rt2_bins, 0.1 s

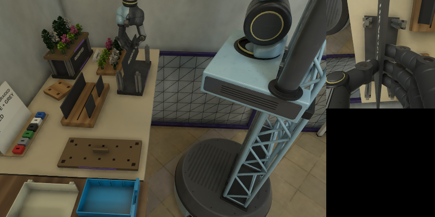R 579 58 1039, 6 2 -100, 92 39 7, 0, tips 0 -13 175, 30 10 178, 0 10 178, -30 9 178. Base. Camera 10 777 1521, 35 -62 -70, -87 -49 0

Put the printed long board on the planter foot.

0 130 115 128 128 126 128 255 128 128 128 128 128 128 128 128 128 128 128 128 128 128 128
